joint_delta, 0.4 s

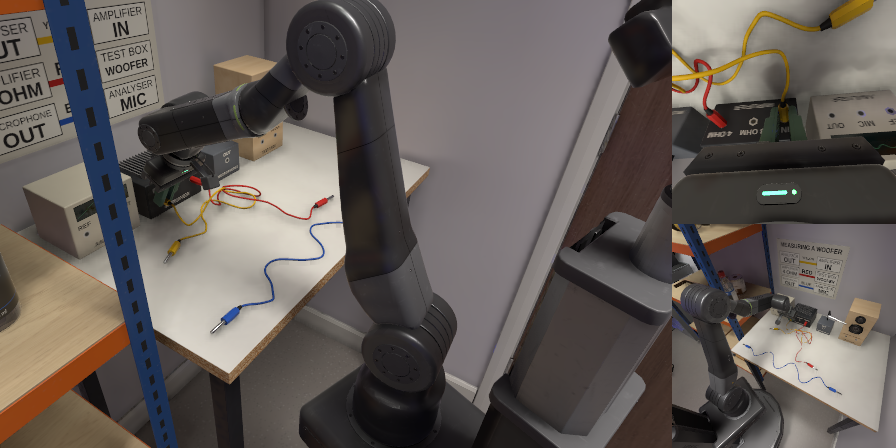R joints -21 28 86 -2 39 3, 617 137 54, 44 15 -89, -32 95 0, 13. Torso joints 307. Camera -209 439 573, 59 -57 -56, -66 -75 7

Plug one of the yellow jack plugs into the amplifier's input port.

R501512483501506498488
